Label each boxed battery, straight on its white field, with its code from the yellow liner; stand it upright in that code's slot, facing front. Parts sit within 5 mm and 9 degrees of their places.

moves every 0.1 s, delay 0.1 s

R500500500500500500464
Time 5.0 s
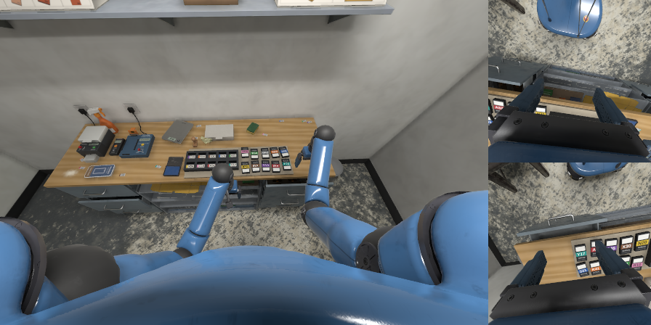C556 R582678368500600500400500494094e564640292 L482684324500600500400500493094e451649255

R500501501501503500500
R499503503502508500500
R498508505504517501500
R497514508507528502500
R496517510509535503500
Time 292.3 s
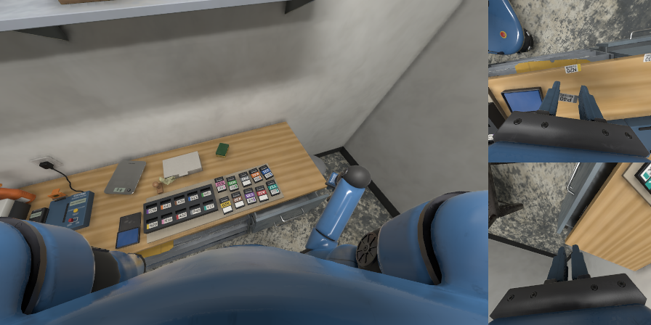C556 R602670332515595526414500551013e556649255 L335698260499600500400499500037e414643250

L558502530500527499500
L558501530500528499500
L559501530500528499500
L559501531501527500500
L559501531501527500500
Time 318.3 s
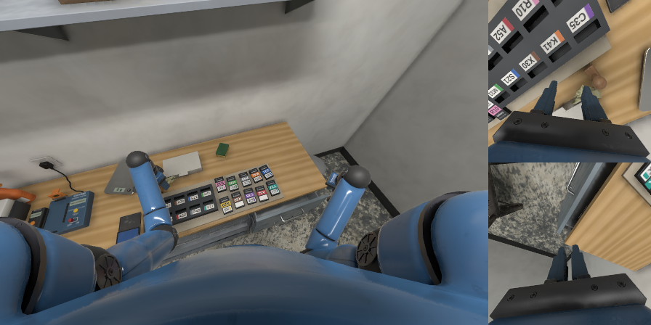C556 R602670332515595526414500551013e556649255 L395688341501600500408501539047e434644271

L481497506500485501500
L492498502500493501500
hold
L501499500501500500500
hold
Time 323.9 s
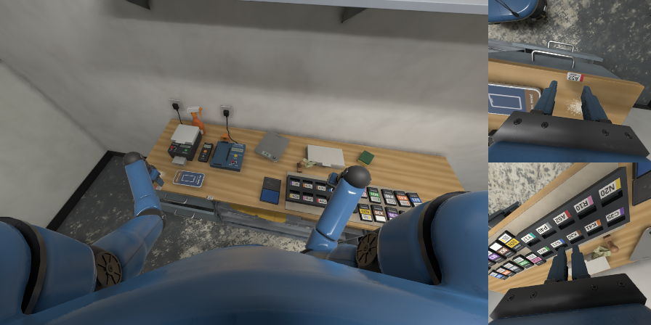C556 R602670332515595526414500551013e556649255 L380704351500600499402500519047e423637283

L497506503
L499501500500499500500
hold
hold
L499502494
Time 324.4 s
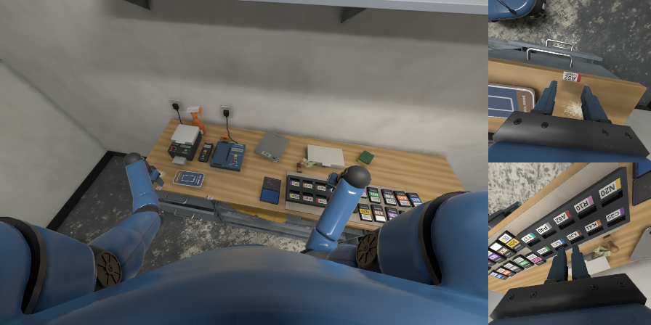C556 R602670332515595526414500551013e556649255 L378706352500600500402500518047e421636286

L497504487
L495506479
L493507475
L495511481
L498514491
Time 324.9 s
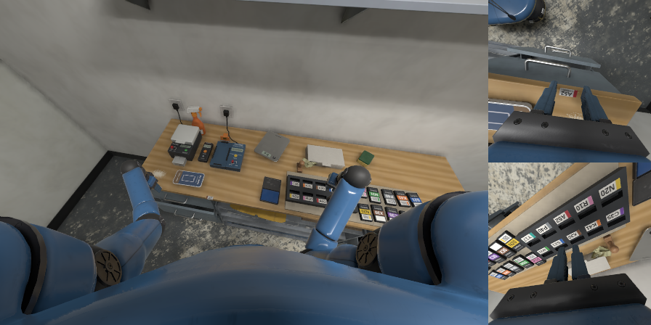C556 R602670332515595526414500551013e556649255 L376710343500600500402500518047e423639280

L500511500
L501506505
L501502506
L501500503
hold
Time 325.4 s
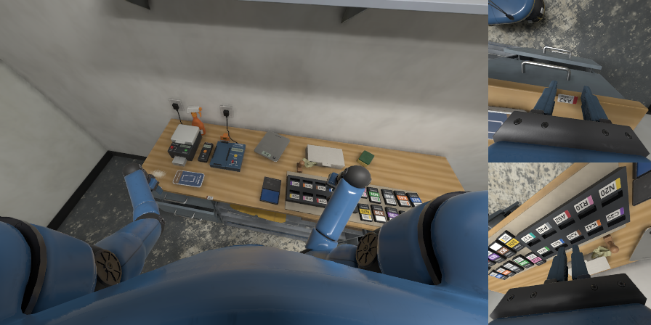C556 R602670332515595526414500551013e556649255 L376714343500600500402500518047e422639280

hold
L500500500
hold
L500500501501500500495
hold
hold
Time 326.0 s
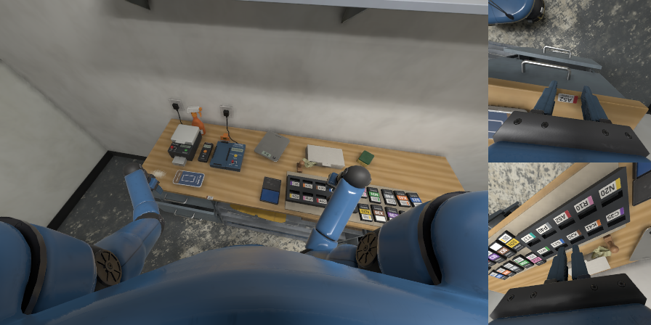C556 R602670332515595526414500551013e556649255 L376714343500600500402500518047e422639280

hold
L500499500500500500495
L500500500500500500495
L500500500500500500495
L500500500500500500495
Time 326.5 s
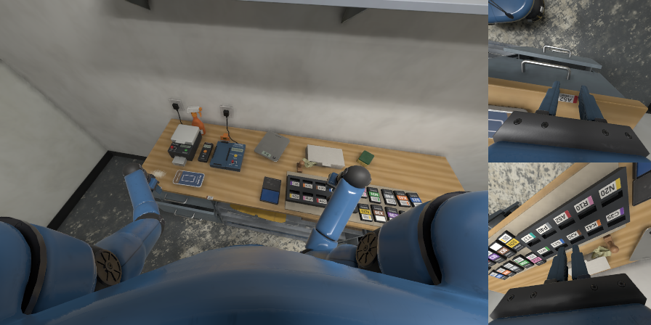C556 R602670332515595526414500551013e556649255 L376714344500600500402500518038e422639280

hold
L500500500500500500495
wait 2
L501500499
L502499499
L503497498
L502493499
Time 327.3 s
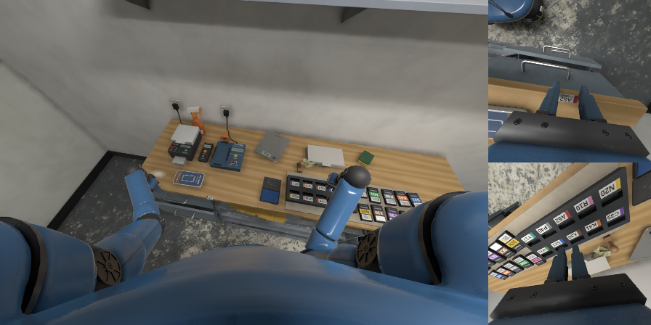C556 R602670332515595526414500551013e556649255 L376714343500600501402500518037e423639280

L502487505
L502481511
L503479514
L503482514
L502489509
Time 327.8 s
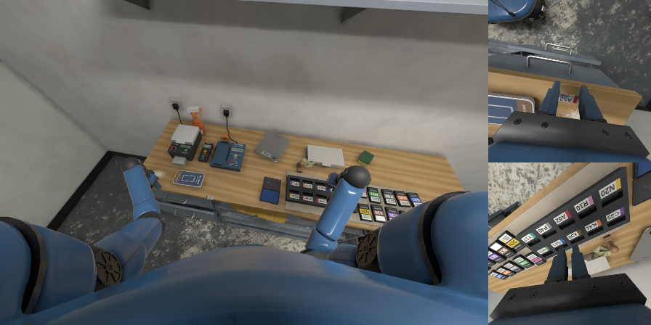C556 R602670332515595526414500551013e556649255 L378706347500600500402500518037e423638281

L500496503
hold
hold
R491502500499499500534
R479505501
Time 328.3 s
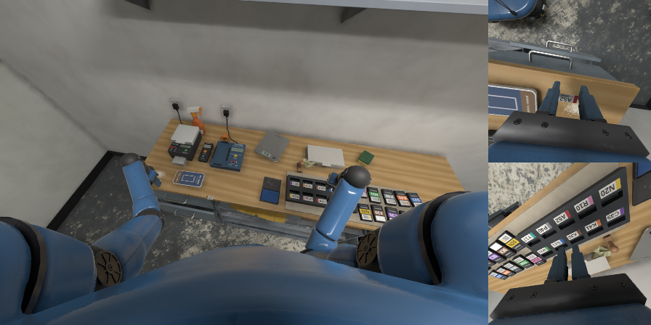C556 R602670332515595526414500551013e556649255 L378703350500600500402500518037e422637283

R463509502498498501500
R448512502497497501500
R440514502497496501500
R437515502496496501500
R436516502496496502500
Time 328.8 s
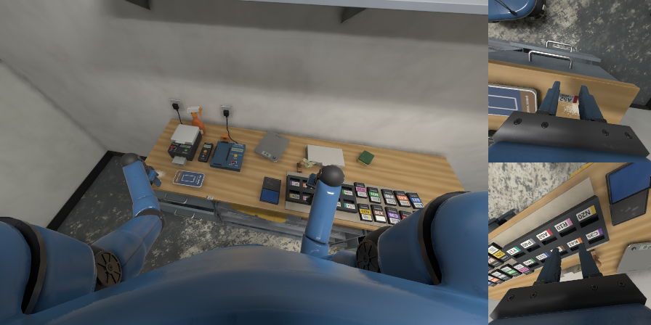C556 R583675333514597522412501547035e554649248 L378703349500600500402500518037e422637283

R436516502496495502500
R437516503497495502500
R436516503497496502500
R436515503496496502500
R436515503496496502500
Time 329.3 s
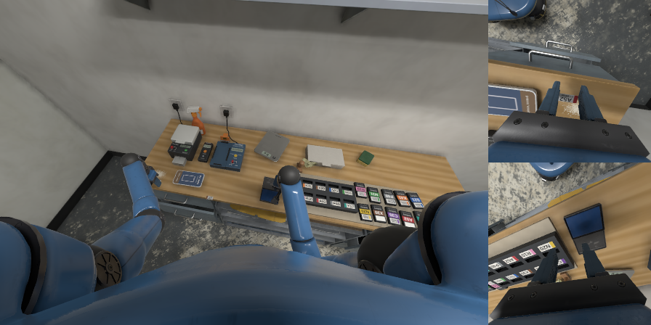C556 R544685334510598516408503539047e556649249 L378703349500600500402500518037e422637283

R435515503496496503500
R435515503496495503500
R436515503497495503500
R436515503497496503500
R435515503496496502500
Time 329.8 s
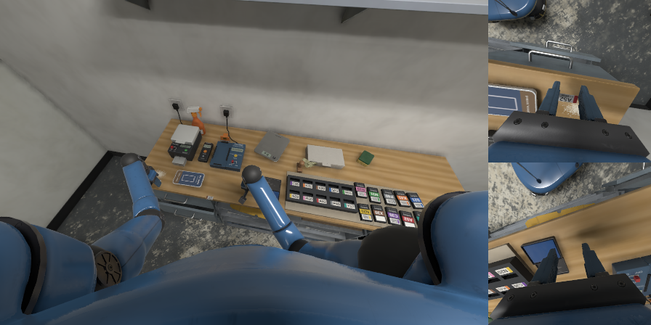C556 R509693335506599510405503531047e548648263 L378703349500600500402500518037e422637283

R435515503496496502500
R435515503497496503500
R436514504497495503500
R438513504497495503500
R442512503497496503500
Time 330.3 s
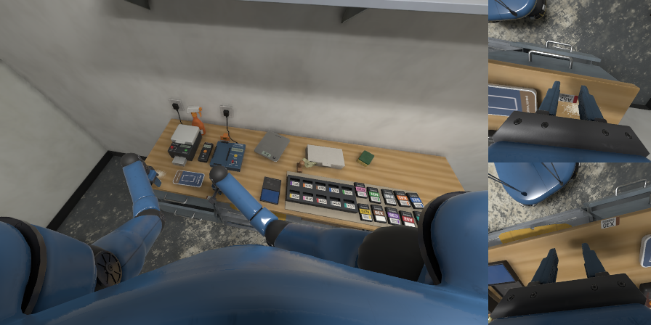C556 R474702336503600504403502523047e529642278 L378703349500600500402500518037e423637283

R456509502
R473505502499499502500
R488502502499499502500
hold
R500499500
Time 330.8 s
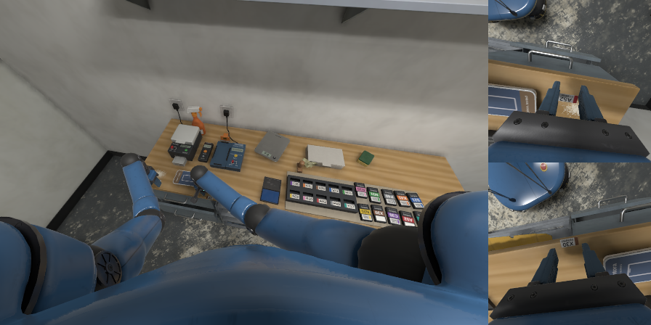C556 R454707337501600500402501519047e514632286 L378703349500600500402500518037e423637283

hold
R499500499
R498502495 L500500500
R498504489
R497506481
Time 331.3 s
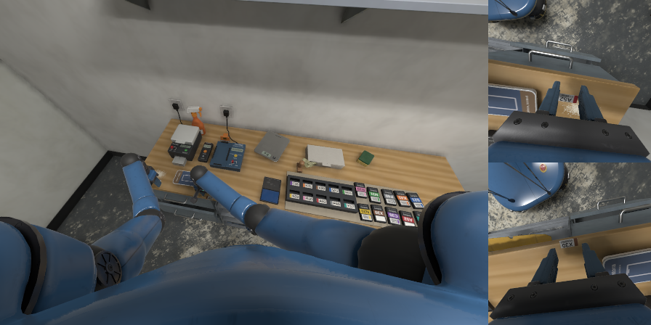C556 R453707336500600500402500519047e514632286 L378703349500600500402500518037e422637283

R496508478
R497512485
R499513495
R500510502
R501504505
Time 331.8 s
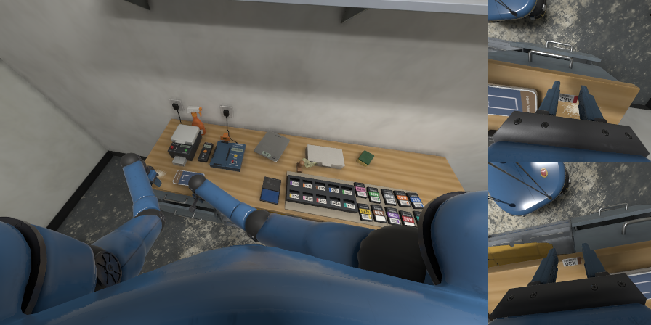C556 R452713328500600500402500519047e515634282 L378703350500600501402500518037e422637283

R501501505
R501500503
hold
hold
hold
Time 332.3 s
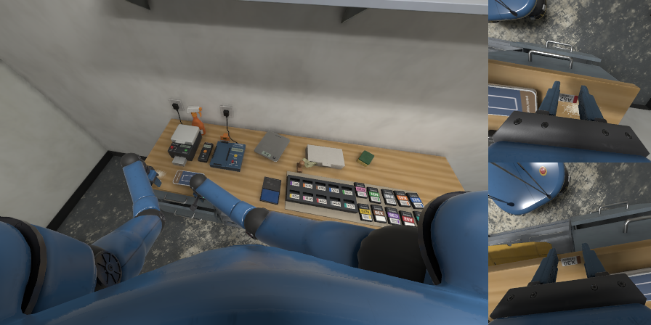C556 R452714330500600500402500519047e514633284 L378703349500600500402500518037e422637283

R500500501500500500495
hold
hold
hold
R501500500500500500495
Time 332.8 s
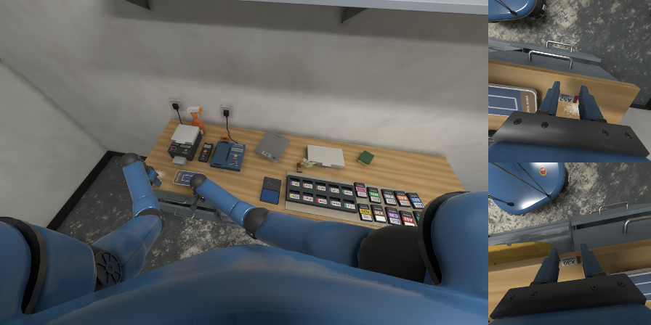C556 R452714330500600500402500518042e514633284 L378703349500600500402500518037e423637283

hold
R501500500500500499495
hold
hold
hold
hold
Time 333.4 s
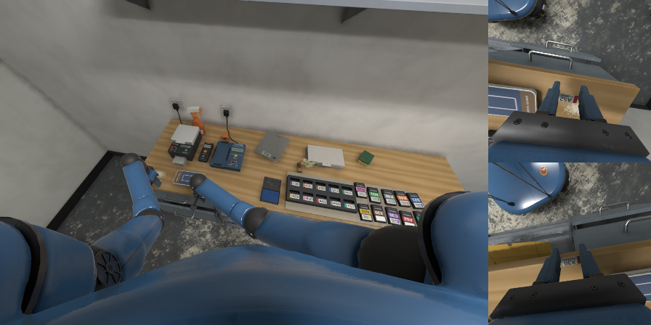C556 R452714330500600500402500518037e514633284 L378703349500600500402500518037e423637283

hold
R502499499
hold
R502497499
R501493500
R501487505
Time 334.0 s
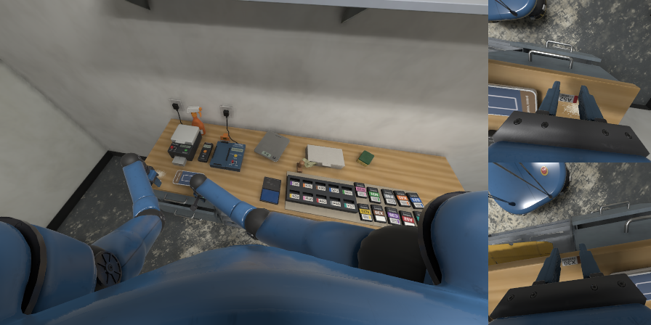C556 R453713330500600500402500518037e514634283 L378703349500600500402500518037e422637283

R502481511
R503479514
R502481514
R501489509
hold
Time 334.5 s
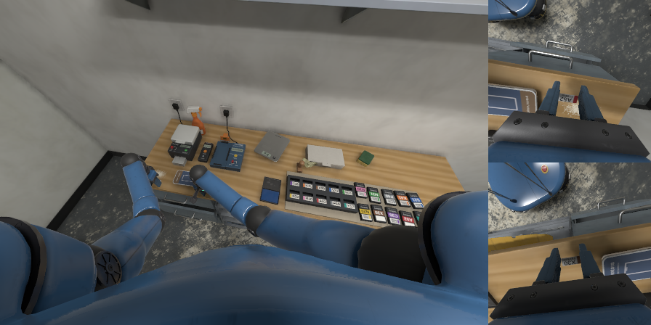C556 R454703336500600500402500518037e515633285 L378703349500600500402500518037e422637283

hold
hold
hold
R501494500
R504488499500501501500
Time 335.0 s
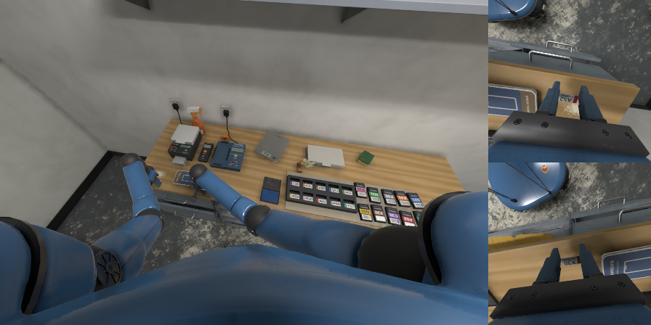C556 R454703336501600500402501518037e515633286 L378703349500600500402500518037e423637283

R519488497500508500500
R536492494500515500500
R551496492500520500500
R560499491500524500500
R563501490500526499500
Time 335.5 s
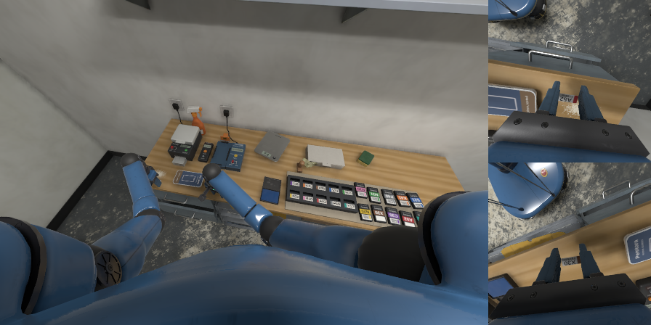C556 R472698334499600500409499542037e527641279 L378703349500600500402500518037e423637283

R563501490500526499500
R562501490500526499500
R562501490499526499500
R563501491499525499500
R563500491500525499500
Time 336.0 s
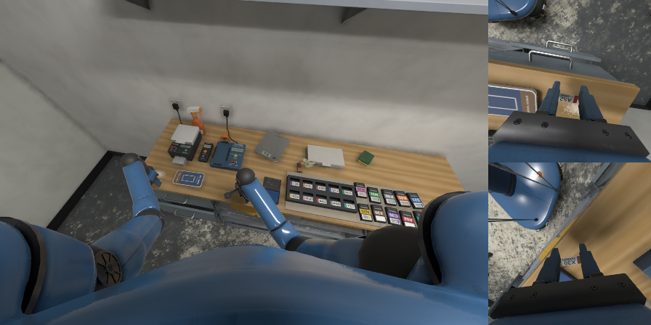C556 R506699329500600500440500580037e548648263 L378703349500600500402500518037e423637283

R563500490501526499500
R563501490500526499500
R563501490500526499500
R563501491500526499500
R563501491500525499500
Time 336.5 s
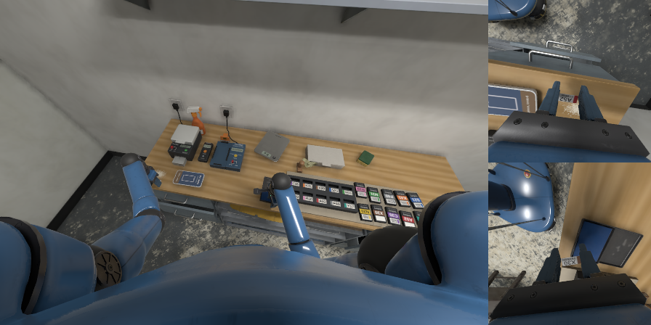C556 R540699323499600500484500599037e556649247 L378703349500600500402500518037e422637283

R563500491500525499500
R563500491500526499500
R563501490500526499500
R563501490500525499500
R563500491500525499500
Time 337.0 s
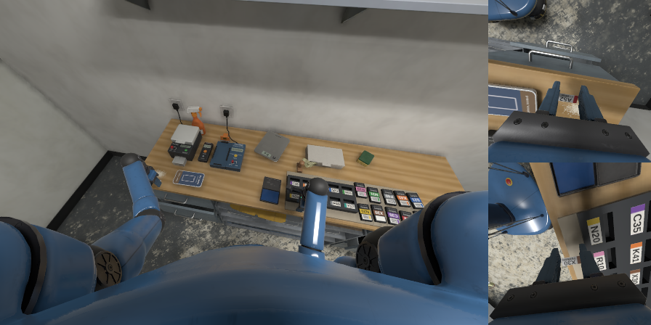C556 R574699319499600500532500595037e552649242 L378703349500600500402500518037e422637283

R564500491499526499500
R564501491499526499500
R564501491499525499500
R564500491500526499500
R564500490500526499500
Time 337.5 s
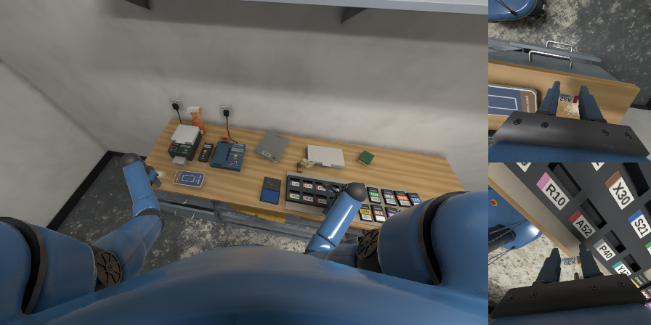C556 R605699314499600500569501573037e555649253 L378703349500600500402500518037e423637283

R564500490499525499500
R564500490499525499500
R564500491499526499500
R564500491500526499500
R563500490500525499500
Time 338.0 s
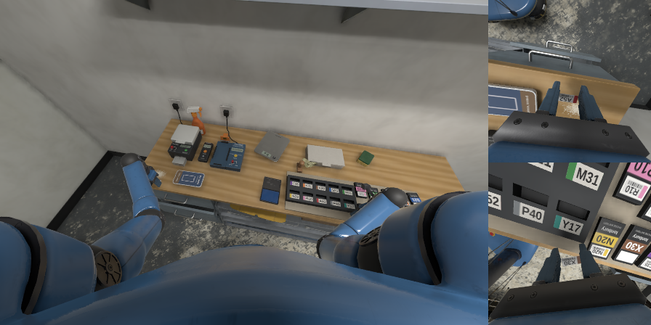C556 R643699309499600500596501527037e574646265 L378703349500600500402500518037e422637283

R561500490500524499500
R556499491500523499500
R542499494500517499500
R527499496499510499500
R513499498499505499500
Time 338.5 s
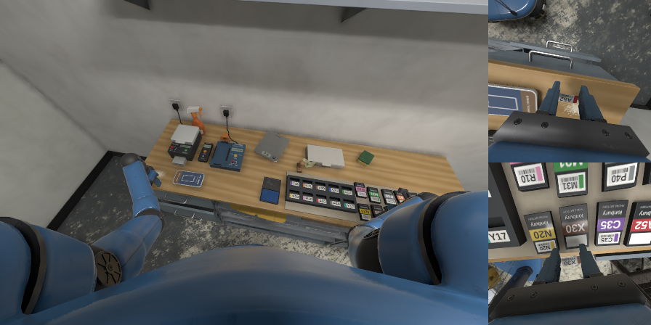C556 R670700305499600500599501489037e597637272 L378703349500600500402500518037e422637283

hold
hold
hold
R501503504
R502506508
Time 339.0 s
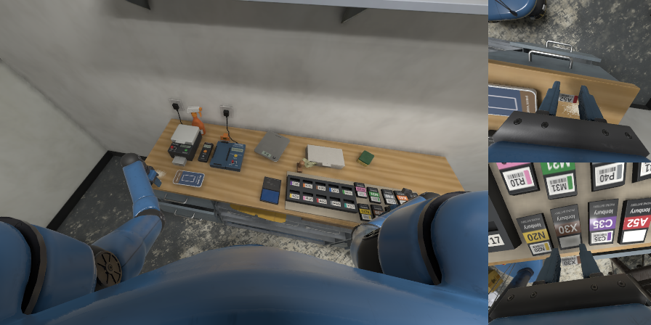C556 R673700305500600500599500486037e600635272 L378703349500600500402500518037e423637283

R504510513501501500500
R504513516
R503512512
R501509505
R500505501
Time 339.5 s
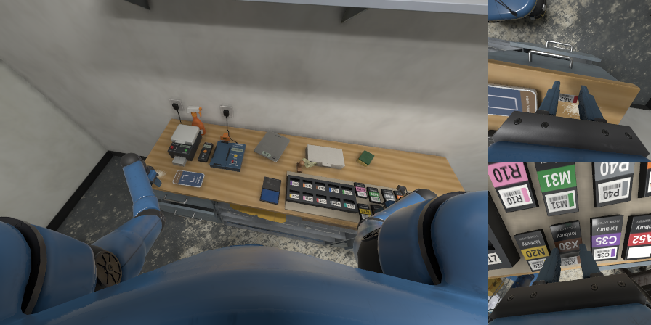C556 R674706311500600500599500485037e603632276 L378703349500600500402500518037e422637283

R500502499
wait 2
R500500500
hold
R500500500500500500510
R500500500500500500508
hold
